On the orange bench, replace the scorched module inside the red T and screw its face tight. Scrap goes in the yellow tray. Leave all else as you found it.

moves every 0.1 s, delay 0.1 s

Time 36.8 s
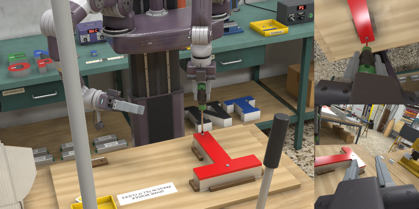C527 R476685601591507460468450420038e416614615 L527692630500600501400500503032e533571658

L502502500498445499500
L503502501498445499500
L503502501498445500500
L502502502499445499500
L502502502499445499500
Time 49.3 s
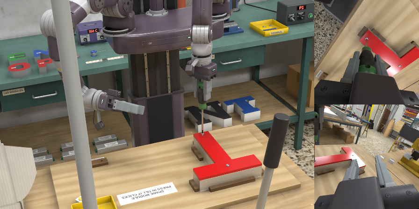C527 R476685601591507460468450419038e416614615 L528692631500600500576500435032e533570658

L501497501500542500500
L501499501500552500500
L501499501500553500500
L501499500500554501500
L501499500500554501500
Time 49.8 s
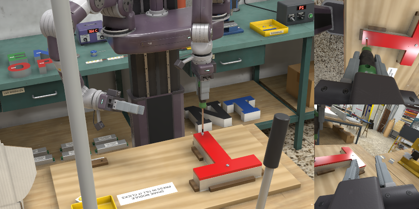C527 R476685601591507460468450419038e416614615 L528690631501600500517500402032e534569659

L501499500500553500500
L501499500500553500500
L500499500500554500500
L500499500500554500500
L500499501501554500500
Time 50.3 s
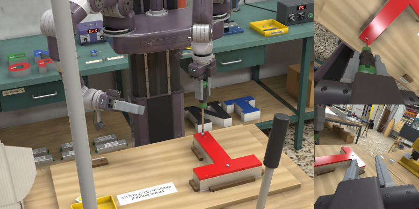C527 R476685601591507460468450419038e416614615 L528690630500600499420500440032e534569658

L500499501501554500500
L499500501500554500500
L499500501500554501500
L499499502500554501500
L500499502500553500500
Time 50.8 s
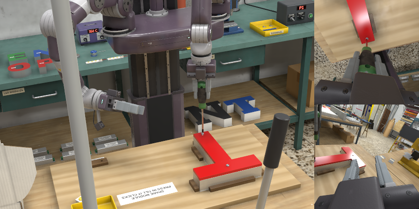C527 R476685601591507460468450419038e416614615 L527691630500600500403500525032e533569658

L500499502500553500500
L500499502500554500500
L500499502500554500500
L500499502500554500500
L500499503500554500500
